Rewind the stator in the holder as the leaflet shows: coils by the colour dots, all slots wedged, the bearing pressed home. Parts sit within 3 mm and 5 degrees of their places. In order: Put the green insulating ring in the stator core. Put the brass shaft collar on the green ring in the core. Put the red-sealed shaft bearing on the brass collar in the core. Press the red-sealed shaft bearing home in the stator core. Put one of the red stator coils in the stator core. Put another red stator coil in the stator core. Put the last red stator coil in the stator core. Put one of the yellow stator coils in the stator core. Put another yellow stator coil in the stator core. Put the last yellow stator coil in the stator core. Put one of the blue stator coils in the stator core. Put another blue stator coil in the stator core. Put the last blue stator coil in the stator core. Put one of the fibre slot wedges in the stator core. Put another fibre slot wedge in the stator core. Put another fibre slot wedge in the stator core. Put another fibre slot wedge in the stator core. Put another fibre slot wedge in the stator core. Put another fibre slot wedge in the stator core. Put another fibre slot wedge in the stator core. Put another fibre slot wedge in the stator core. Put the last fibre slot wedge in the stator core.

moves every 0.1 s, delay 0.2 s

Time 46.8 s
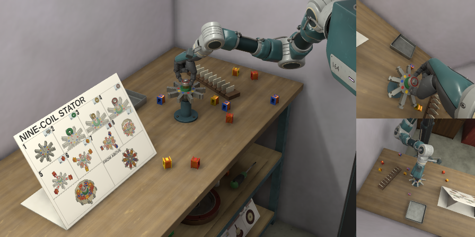C534 R497725651501600502422500562019t514523624i515569625m507545563r490543556l478542551e591704659

R502492500499500501500t500498500i500502500
R503491500t500497500i500505500m500500501r500499501l500500501
R503491499499500500500t500504500i500496500m499499512r500497510l501497509
R502493499t500510500i500494500
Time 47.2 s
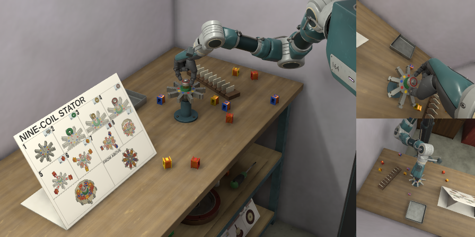C534 R498723651501600501422500562022t515521624i514571625m507545563r490543556l478542551e591704660

Ri501491500
Rt501505499i501494499m500500502r500500501l500500501
Rt500501500i500497500r500500501l500500501
R501501499t500499500
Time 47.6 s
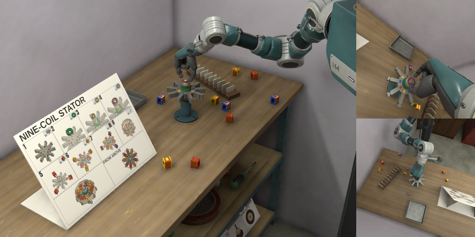C534 R498721651501600500422501562012t515528624i515567626m506543574r490540566l479539559e590704660

R501502499t500503499i500496499r500500499l501500500
R501503499t500501500i500497500r500501500
R501503500t500501500i500498500
R502505500t500504499i500496499m500500499r500500499l500500499
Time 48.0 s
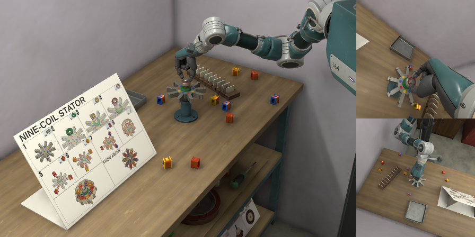C534 R498721651501600500422501562009t515529624i515563625m506543574r490540566l479539560e591704660

R502506499t500500501i500499500m500501501r500499500l500500501
R502508499t500503500i500496499m500501500l499500500
R502510499t500505499i501494498m500500498r500500498l500500498
R502512499t500507498i501492498m500500497r500500497
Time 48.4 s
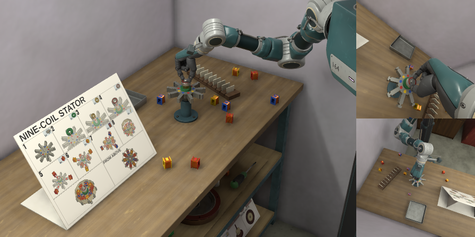C534 R498722651500600500422500562005t515532624i516561625m506543574r490540565l479539559e591704659

R502515499t501508498i502491498m500500497r500500497l501501497
R502516498t501509498i502490498m500500497r500500497l501501497
R502518498499500498500t501510497i502490497m500500497r500500497
Rt501509497i501492497m500500497r500500497l500500498
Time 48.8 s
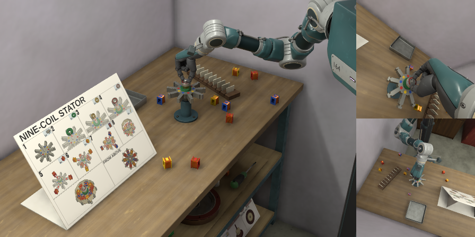C534 R498723651499600501422499562005t515531624i516559625m506544571r490540563l479539557e592704659

Rt501507498i501494498m500500497r500501497l500500498
Rt500506499i500495499m500500497l500501498
Rt501510498i501492498m500500497r500501498l500501498
Rt501511497i501491497m500500497r500501498
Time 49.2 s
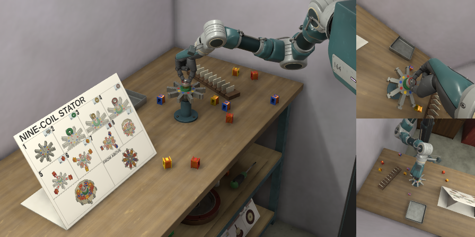C534 R498723651498600500422498563006t515531624i516558624m506544567r490540559l479540553e592705659

R502513498500500498500l500501499
R502508498500500499500m500501498r500501499l500501499e504499502
R502503499
R501497499500500500500r499501499
